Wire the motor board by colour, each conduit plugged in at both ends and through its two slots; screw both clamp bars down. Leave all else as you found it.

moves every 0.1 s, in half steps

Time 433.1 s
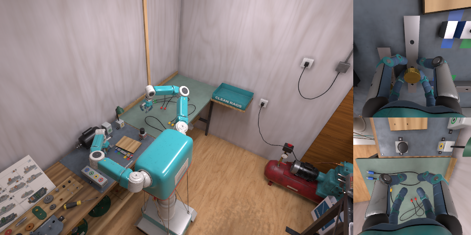C541 R445769586478597513478483596033t500476623i524500623m500523623r476500623e521737607 L363837529500600501598500521028t500521622i521500622m500479622r479500622e379774459

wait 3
L502498499t500488494i482501491m500519490r519501490
Lt500494498i491500497m500509497r509500497
Lt500501500i501500500m500499500r499500500
Lt500502500i502500500m500498500r498500500
Lt500503500i503500500m500497500r497500500
Lt500503500i503500500m500497500r497500500
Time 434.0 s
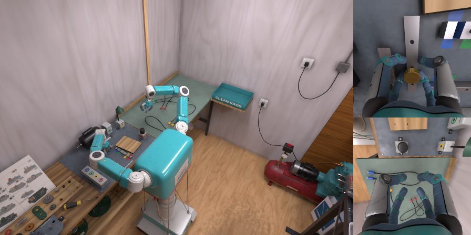C541 R446769586478597513478483596033t500476623i524500623m500523623r476500623e521737607 L363837529500600501598500521033t500523622i524500622m500477622r477500622e379774458

Lt500507500i507500500m500492500r492500500
Lt500509501i509500501m500491501r491500501
Lt500507501i509500501m500490501r490500501
Li508500501m500492501r492500501
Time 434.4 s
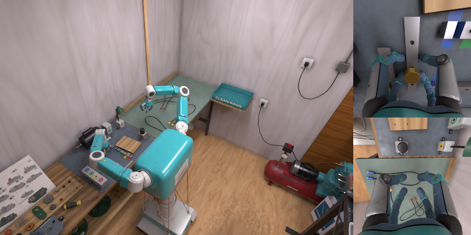C541 R446769586478597513478482596033t500476623i524500623m500523623r476500623e521737607 L363836529500600501598500521048t500531623i531500623m500470622r470500622e379774458

Lm500493501r494500501
Lt500501500
Lt500499500i501500500m500498500r498500500
Lt500493498i490500498m500509498r509500498
